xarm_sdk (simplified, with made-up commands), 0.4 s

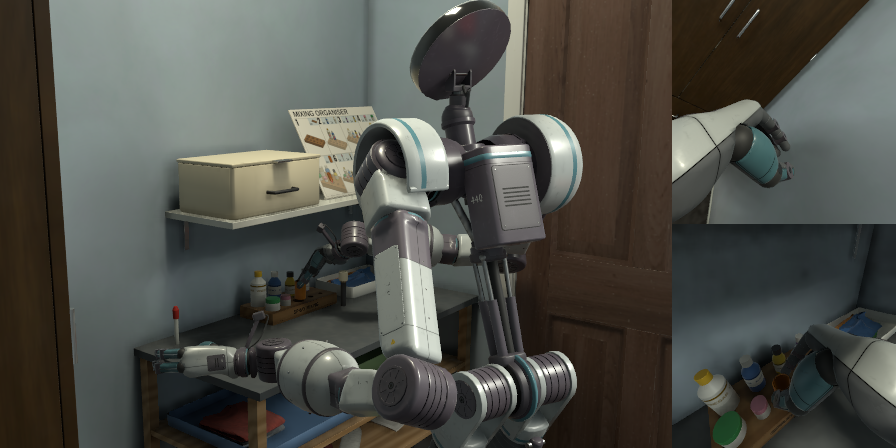R 758 68 104, 31 56 -77, 88 -47 1, 17, tips 23 31 153, 23 80 155, 9 56 78. L 332 614 99, 91 38 -18, 37 -93 -9, 22, tips 21 -37 154, 30 -80 155, 6 -79 155. Base. Camera -1296 1069 718, 86 -47 -19, -48 -88 0
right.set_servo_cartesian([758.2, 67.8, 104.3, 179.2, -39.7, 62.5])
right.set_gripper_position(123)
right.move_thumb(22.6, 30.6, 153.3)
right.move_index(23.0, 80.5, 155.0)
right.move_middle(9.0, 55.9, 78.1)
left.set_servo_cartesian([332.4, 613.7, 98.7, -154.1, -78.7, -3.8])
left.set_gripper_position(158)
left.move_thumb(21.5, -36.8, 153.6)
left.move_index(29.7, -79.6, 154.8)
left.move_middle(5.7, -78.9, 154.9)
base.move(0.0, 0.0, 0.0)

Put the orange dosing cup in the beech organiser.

right.set_servo_cartesian([774.3, 69.8, 100.2, 179.2, -39.7, 62.7])
right.set_gripper_position(16)
right.move_thumb(23.5, 39.6, 151.7)
right.move_index(23.9, 71.5, 152.9)
right.move_middle(9.0, 55.9, 78.0)
left.set_servo_cartesian([332.6, 614.3, 97.8, -154.3, -78.7, -3.6])
left.move_thumb(21.5, -36.7, 153.7)
left.move_index(29.7, -79.4, 154.9)
left.move_middle(5.7, -78.1, 154.6)
base.move(0.0, 0.1, 0.0)
